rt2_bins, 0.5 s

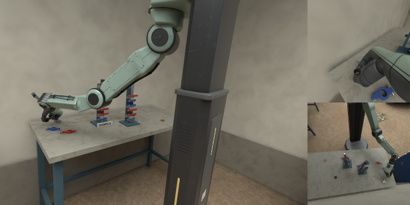R 865 113 791, 59 17 -79, 27 -96 0, 9, tips 19 36 148, 22 76 150, 8 53 79, -13 50 70. Base. Camera -320 626 1205, 54 -81 -21, -82 -57 9

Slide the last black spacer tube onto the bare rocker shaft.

0 109 117 139 128 128 128 255 128 128 128 128 128 128 128 129 127 128 130 127 128 128 128
